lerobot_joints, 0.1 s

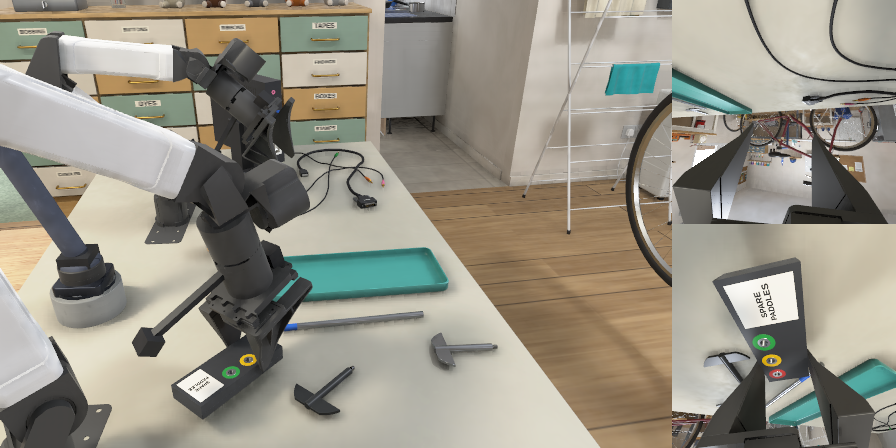R joints 35 -11 133 42 87 -14, 256 -166 40, 20 20 -96, -75 66 -1, 54. L joints -14 -47 145 34 68 -28, 292 314 119, 76 -19 -63, 34 93 13, 75. Camera 334 -670 477, 6 89 -46, 100 -7 0
{"right_j1.pos": 34.6, "right_j2.pos": -10.9, "right_j3.pos": 132.6, "right_j4.pos": 42.2, "right_j5.pos": 86.8, "right_j6.pos": -13.8, "right_grip.pos": 72, "left_j1.pos": -14.4, "left_j2.pos": -47.1, "left_j3.pos": 145.1, "left_j4.pos": 34.5, "left_j5.pos": 67.9, "left_j6.pos": -28.4, "left_grip.pos": 100}

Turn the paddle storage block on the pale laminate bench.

{"right_j1.pos": 34.1, "right_j2.pos": -7.6, "right_j3.pos": 130.7, "right_j4.pos": 41.5, "right_j5.pos": 84.0, "right_j6.pos": -23.4, "right_grip.pos": 58, "left_j1.pos": -14.4, "left_j2.pos": -47.1, "left_j3.pos": 145.1, "left_j4.pos": 34.5, "left_j5.pos": 67.9, "left_j6.pos": -28.4, "left_grip.pos": 100}
